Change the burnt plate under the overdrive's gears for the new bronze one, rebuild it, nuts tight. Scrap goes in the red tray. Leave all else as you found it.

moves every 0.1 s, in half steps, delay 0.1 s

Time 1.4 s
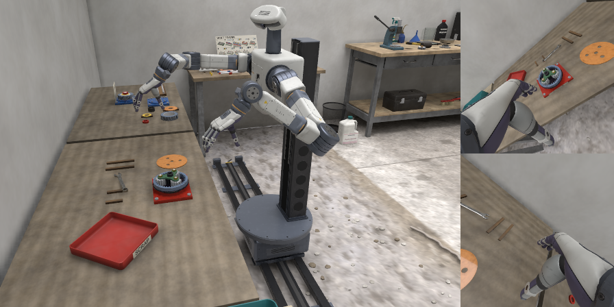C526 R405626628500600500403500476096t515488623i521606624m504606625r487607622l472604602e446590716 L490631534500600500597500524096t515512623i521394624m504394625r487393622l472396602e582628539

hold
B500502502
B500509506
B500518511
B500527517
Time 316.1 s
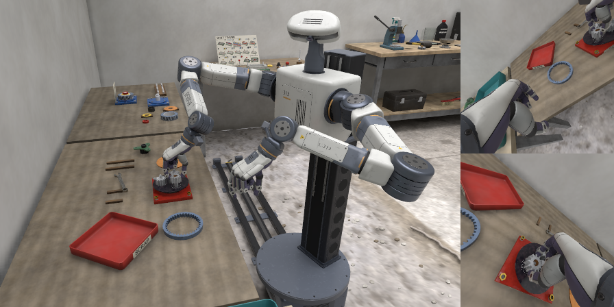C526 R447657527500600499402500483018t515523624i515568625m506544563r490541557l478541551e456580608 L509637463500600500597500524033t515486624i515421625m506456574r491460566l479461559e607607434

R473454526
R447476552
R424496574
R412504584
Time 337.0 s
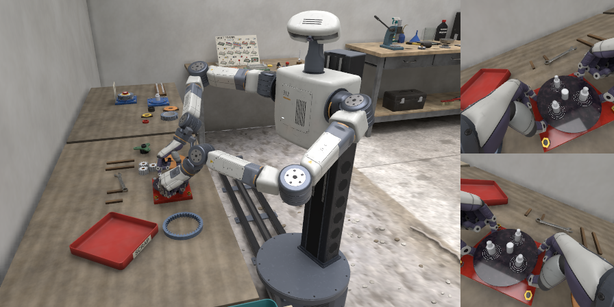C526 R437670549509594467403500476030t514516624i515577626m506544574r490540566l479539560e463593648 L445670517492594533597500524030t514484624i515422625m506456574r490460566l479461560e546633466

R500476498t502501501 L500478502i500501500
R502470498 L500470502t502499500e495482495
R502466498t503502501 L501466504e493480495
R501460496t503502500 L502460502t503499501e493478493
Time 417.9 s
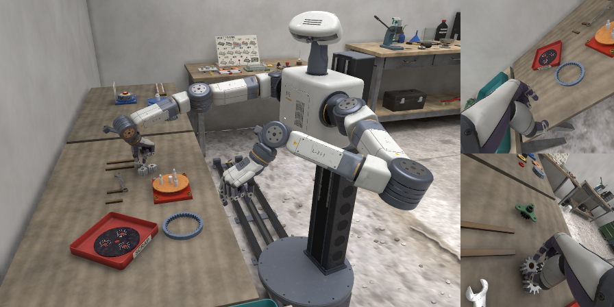C526 R404668575500600498533502594016t513521624i516560624m507543570r490541562l479540556e466603590 L502637453499600501597500524032t515485624i515421625m506457574r490459566l479461560e600606424

R500446502502478500500t501505500i500497500
R504434499502458500500t500501501i499504501m499500505r500499504l500499503
R516436487500440500500t500501501
R533446475500430500500t500503500i500499500m500500503e495430576
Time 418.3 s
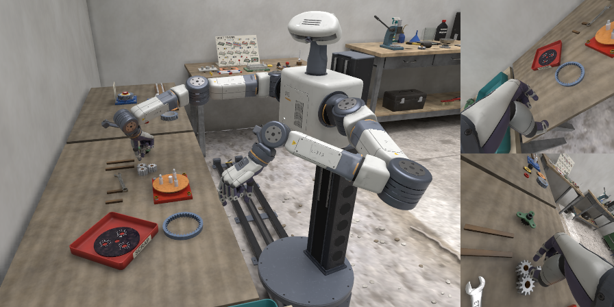C526 R404660575500600500519500598006t515529624i516558624m506543571r490540563l479539557e464596598 L502637453499600501597500524032t515485624i515421625m506457574r490459566l479461560e600606424

R552462456500424500500t501510497i502489497m500500497r500501498l500501498e501434563
R573480439500420500500t500504500i500499500m500501500r500501500l501500500e504450549
R588494426500416498500t500498501i499506501m500500501r500500501
R593498421500414498500t499495502i498509502m500500502l500500502
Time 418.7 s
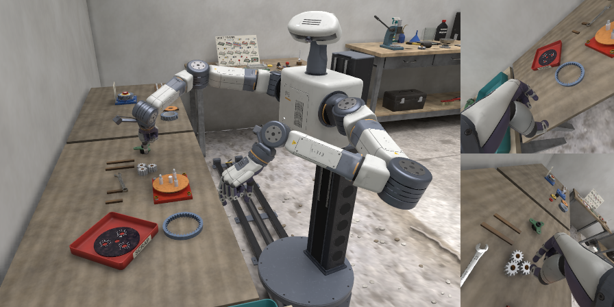C526 R413652567499600500469500595000t516536623i517555623m506543572r490541564l479539558e464583611 L502637453499600501597500524032t515485624i515421625m506457574r490459566l479461560e600606424

R590498422500416498500l500500501
R592496422500416500500
R587496430498422500500t500499500
R576498436498430498500
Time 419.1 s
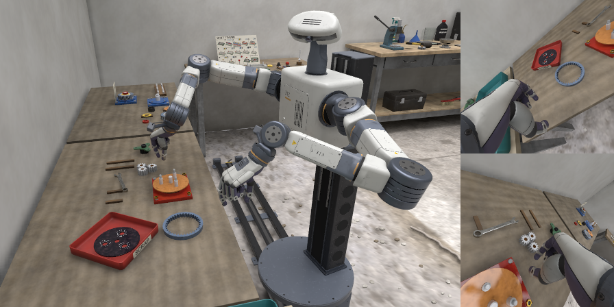C526 R432651552500600501422499563007t515531624i515563625m506544574r490540566l479539560e465578614 L502637453500600501597500524032t515485624i515421625m506457574r490459566l479461560e600606424

R554504455500448498500
R531512473500470498500
R514514488500488500500
R505510497498496500500
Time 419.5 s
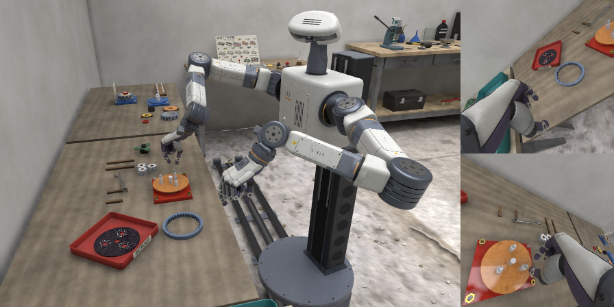C526 R443651542500600501404500529008t515530624i515563625m506544574r490540566l479539560e465577614 L502637453500600501597500524032t515485624i515421625m506457574r490459566l479461560e600606424

hold
hold
hold
R488500510500508500500t500492500i500508500
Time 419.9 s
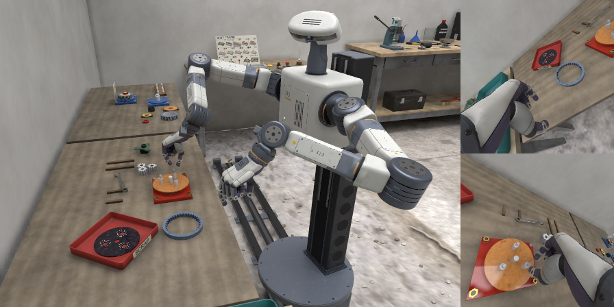C526 R444652542500600500404500528008t515530624i515563625m506544574r490540566l479539560e465577614 L502637453499600501597500524032t515485624i515421625m506457574r490459566l479461560e600606424

R476500522500516500500t500484500i500516500
R455502547500532500500
R438502566500546500500
R421502584500558500500
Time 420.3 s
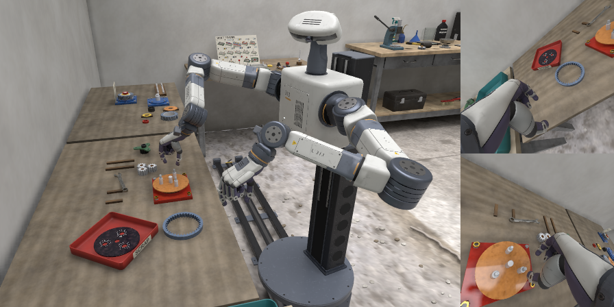C526 R440652546500600500407500537028t515517625i515576625m506544574r490540566l479539560e465578616 L502637453499600501597500524032t515485624i515421625m506457574r490459566l479461560e600606424

R414502589500564500500
R411504592502566500500
R414510589502568500500e498516502
R440538565500564500500e494528485
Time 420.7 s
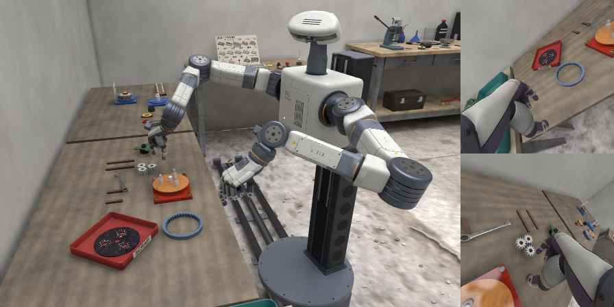C526 R423653563500600500431500572032t515514624i515579625m506544574r490540566l479539560e465581621 L502637453499600501597500524032t515485624i515421625m506457574r490459566l479461560e600606424

R465564537500558500500
R490566510502540500500
R498546502502526500500
R500522498
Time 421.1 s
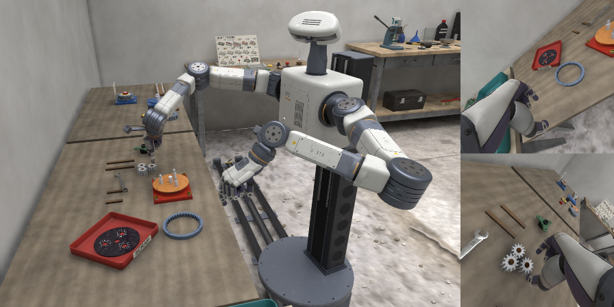C526 R415663572501600500463500593032t515514624i515579625m506544574r490540566l479539560e464588616 L502637453500600501597500524032t515485624i515421625m506457574r490459566l479461560e600606424

R500508500500504502500
hold
R500502500500500500500
R500500500
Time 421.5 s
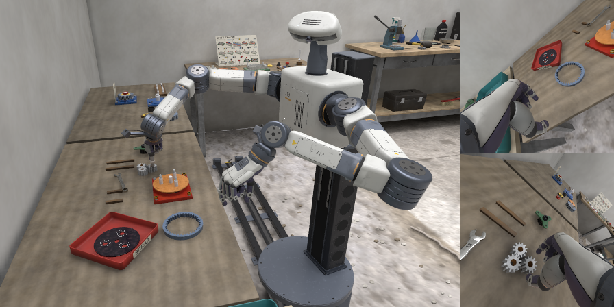C526 R415666572500600500469500595032t515514624i515579625m506544574r490540566l479539560e464590614 L502637453499600501597500524032t515485624i515421625m506457574r490459566l479461560e600606424

hold
hold
R500512500
R500524500
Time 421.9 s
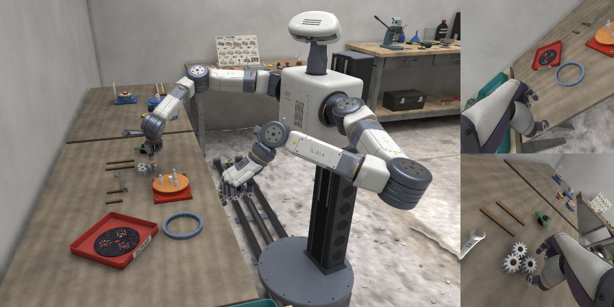C526 R415666572500600500469500595032t515514624i515579625m506544574r490540566l479539560e464590614 L502637453499600501597500524032t515485624i515421625m506457574r490459566l479461560e600606424

R500532498
R498528498
R500518500
hold
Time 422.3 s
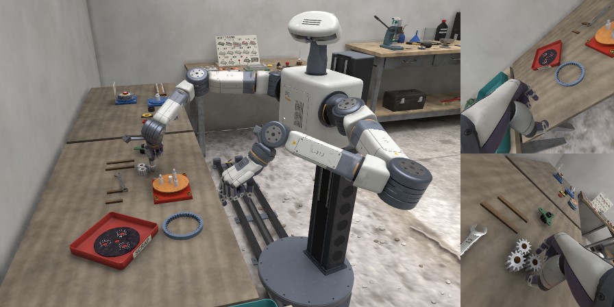C526 R415671572500600500469500595032t515514624i515579625m506544574r490540566l479539560e463593613 L502637453500600501597500524032t515485624i515421625m506457574r490459566l479461560e600606424

R500500500
hold
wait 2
Rt500507500i500494500
Rt500513500i500488500
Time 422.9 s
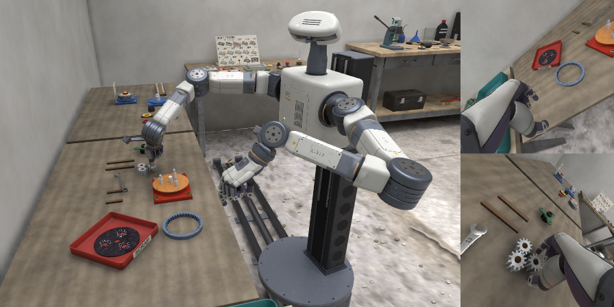C526 R415672572500600500469500595032t515514624i515579625m506544574r490540566l479539560e463593613 L502637453500600501597500524032t515485624i515421625m506457574r490459566l479461560e600606424

Rt500513500i500489500
Rt500501500i500499500
Rt500503499i500496499m500500499r500500499l500500499
Rt501508498i501491498m500500497r500500497l501500497
Rt501510498i501490498
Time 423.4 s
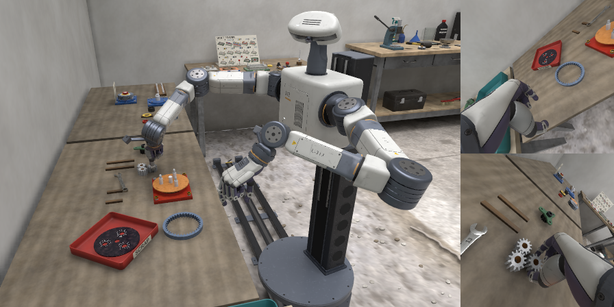C526 R415672572500600500469500595020t515523624i515571625m506543573r490540566l479539559e463593613 L502637453500600501597500524032t515485624i515421625m506457574r490459566l479461560e600606424

Rm500500497r500500497l501501497
Rt500507499i501493499m500500497r500500497l500500497
Rm500500497r500500497
Rm500500497r500500497l500500498
Rm500500497r500500497l500501498
